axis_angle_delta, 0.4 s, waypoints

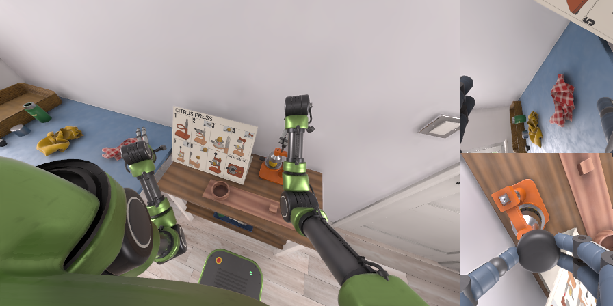R 675 -82 365, -2 1 -100, -93 38 2, 34, tips 0 -25 144, 12 26 146, -12 27 146. L 461 567 340, 70 63 -34, -26 -23 -94, 126, tips 0 75 145, 12 -74 147, -12 -74 147. Base. Camera 106 25 911, 58 19 -79, 31 -95 0

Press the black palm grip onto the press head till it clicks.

right position: 3.6 1.6 -1.2; rotation: 0.34 -0.94 -0.04 0.5; gripper: 2.0; thumb: 0.0 2.9 -1.2; index: 0.0 -2.6 -1.0; middle: 0.0 -2.6 -1.0
left position: 0.0 0.0 0.0
base: 0.0 0.0 0.0
